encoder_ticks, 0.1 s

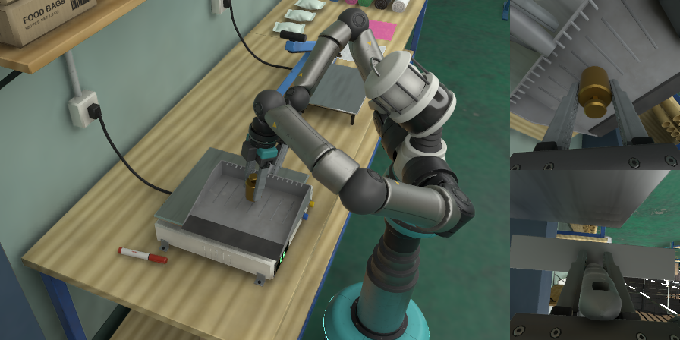R joints -19 142 21 129 57 13 64, 402 -22 206, 44 76 -48, -87 50 0, 22. L joints 123 20 -95 78 109 -100 78, 450 57 230, 16 7 -98, -35 94 0, 39. Torso joints 152. Camera 558 938 1042, -10 -76 -65, -99 12 1
1829,3667,2284,3515,2699,2193,2773,22,3444,2279,963,2938,3286,906,2936,39,152

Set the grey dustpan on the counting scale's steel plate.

1828,3659,2287,3518,2700,2189,2768,0,3436,2284,958,2954,3283,918,2943,1,152
